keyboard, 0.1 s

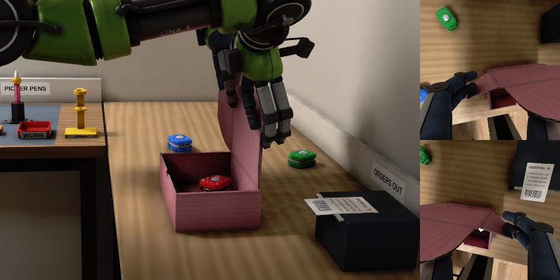R 90 244 937, 15 97 20, 38 13 -92, 44, tips 0 -32 145, 12 30 146, -12 30 146. L 49 243 1151, 22 97 -12, -1 -13 -99, 44, tips 0 31 145, 12 -30 147, -12 -30 146. Base. Camera 410, 1 27 96, 100 -4 0

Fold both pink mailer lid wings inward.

R> a2 w1 i1 e4 x1 L> a1 s1 q4 x1
